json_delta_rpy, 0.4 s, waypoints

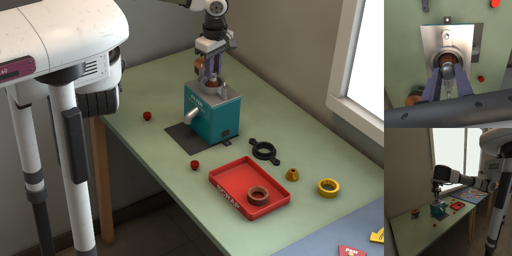R 688 156 211, 0 0 -100, -98 -20 0, 24. Base. Camera -245 -1120 1212, 44 66 -61, 83 -55 2

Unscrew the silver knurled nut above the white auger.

{"arm": {"position": {"x": -0.2, "y": 0.1, "z": -0.2}, "rotation": {"roll": 0.0, "pitch": 0.0, "yaw": 8.8}, "grip": 0.33}, "base": {"forward": 0.0, "left": -0.1, "turn_left": 0.0}}
